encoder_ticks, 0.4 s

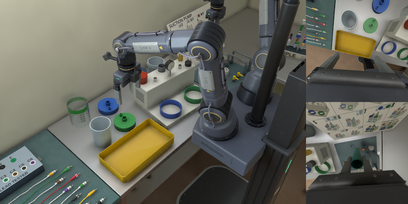R joints 6 25 -13 86 -15 64 -7, 479 -377 251, 1 0 -100, -9 -100 0, 31. L joints 23 0 5 104 -20 71 -2, 350 378 318, 0 0 -100, 17 -99 0, 110. Torso joints 579. Base. Camera -383 999 1121, 52 -54 -66, -72 -70 0
2114,2327,1899,3025,1878,2780,1973,31,2312,2048,2110,3227,1821,2858,2023,110,579,0,0,2048

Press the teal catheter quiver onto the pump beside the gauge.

1979,2313,1927,3024,1859,2849,2126,27,2312,2048,2110,3227,1821,2858,2023,110,579,0,0,2048
